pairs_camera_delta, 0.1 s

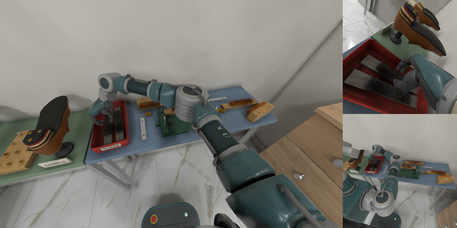R -324 37 571, 3 65 76, -95 25 -17, 27, tips 15 26 124, 24 69 125, 6 69 125, -10 43 56, -22 42 51. Base. Camera 1299, 0 -66 -75

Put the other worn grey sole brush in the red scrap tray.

position x=+0 y=+0 z=+0 grip=+5 thumb thumb_x=+0 thumb_y=-3 thumb_z=+0 index index_x=+0 index_y=+2 index_z=+0 middle middle_x=+0 middle_y=+2 middle_z=+0 ring ring_x=+0 ring_y=-1 ring_z=+0 little little_x=+1 little_y=-1 little_z=+0 | base forward=+0 left=+0 turn_left=+0.0
